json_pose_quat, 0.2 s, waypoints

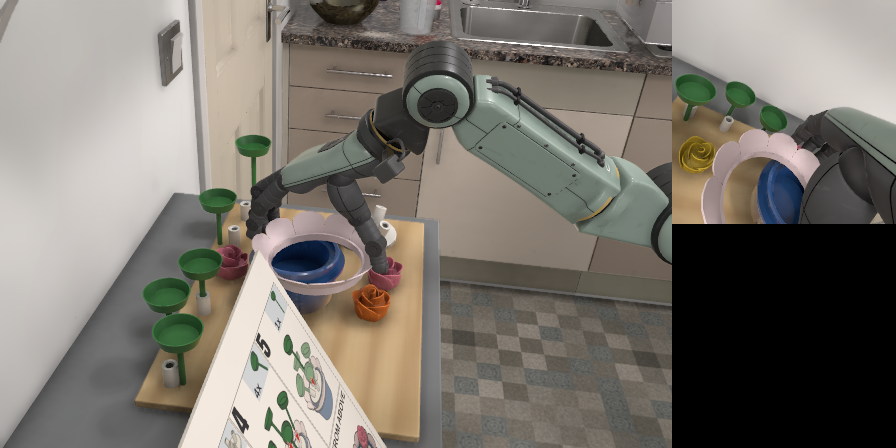R 602 177 132, 0 0 -100, 100 -8 0, 115, tips 19 -29 139, 27 139 141, 5 139 142, -16 136 140. Camera 359 838 603, 27 -81 -52, -94 -34 5
{"arm": {"position": [0.602, 0.177, 0.132], "rotation": [0.002, -0.736, -0.677, 0.001], "gripper": 0.115, "thumb": [0.019, -0.029, 0.139], "index": [0.027, 0.139, 0.141], "middle": [0.005, 0.139, 0.142], "ring": [-0.016, 0.136, 0.140]}}

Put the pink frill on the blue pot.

{"arm": {"position": [0.625, 0.151, 0.134], "rotation": [0.002, -0.687, -0.726, 0.001], "thumb": [0.019, -0.026, 0.140], "index": [0.027, 0.135, 0.143], "middle": [0.005, 0.135, 0.143], "ring": [-0.016, 0.135, 0.140]}}
